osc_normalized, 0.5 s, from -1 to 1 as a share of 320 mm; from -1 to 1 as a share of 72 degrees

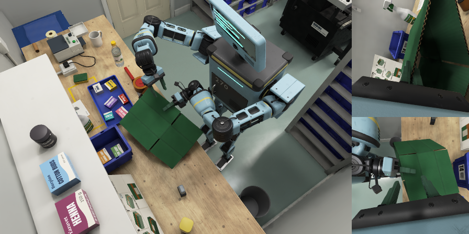R 402 -213 320, -1 42 -91, 100 3 0, 56. L 406 -173 189, 87 -26 -41, -44 -4 -90, 3. Base. Camera 824 422 1398, -31 -37 -87, -75 67 -2

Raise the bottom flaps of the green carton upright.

[0.000, 0.000, 0.000, 0.000, 0.000, 0.000, -0.03, 0.079, 0.105, 0.311, -0.017, 0.088, -0.017, 0.91, 0.000, 0.000, 0.000]
